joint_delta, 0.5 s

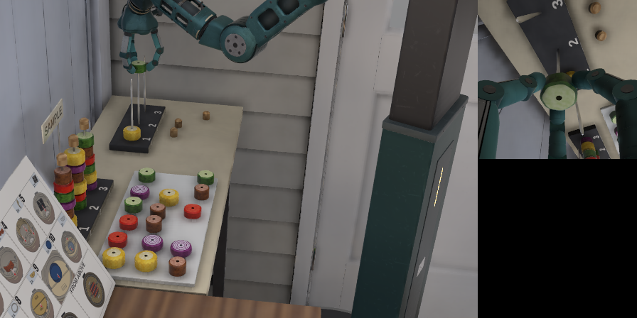R joints -4 37 81 -21 -83 -150, 621 3 186, 0 0 -100, -87 50 0, 34, tips 0 -23 153, 23 13 152, -22 13 153. Torso joints 727. Base. Camera -451 1400 894, 42 -77 -48, -86 -51 6

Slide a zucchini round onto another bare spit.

R530382540550687561485t500504498i496499499m505496498 B500500500
